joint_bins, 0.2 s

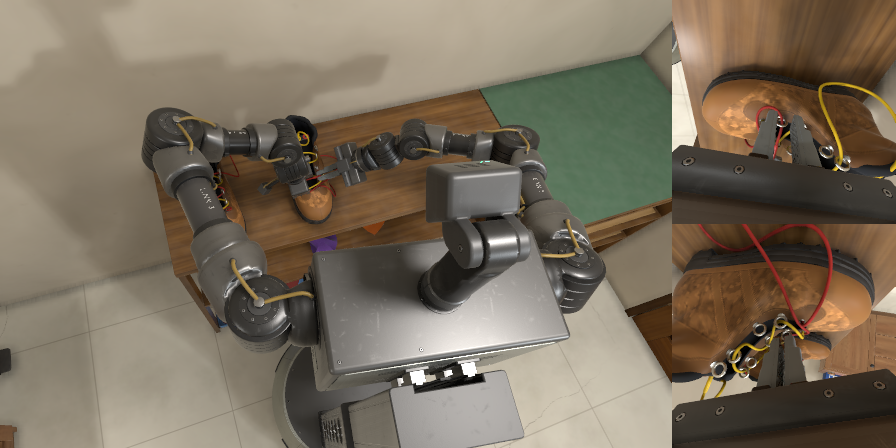R joints 69 19 -95 88 -30 -5 35, 539 67 125, 13 73 -67, -89 -21 -40, 4. L joints 88 26 -113 109 -55 -27 88, 527 138 119, 33 -15 -93, 94 20 29, 18. Torso joints 842. Base. Camera -100 242 1196, 41 -16 -90, -16 -98 10

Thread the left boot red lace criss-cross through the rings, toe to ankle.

124 132 129 134 139 124 117 1 122 144 131 142 153 112 101 41 128 128 128 128
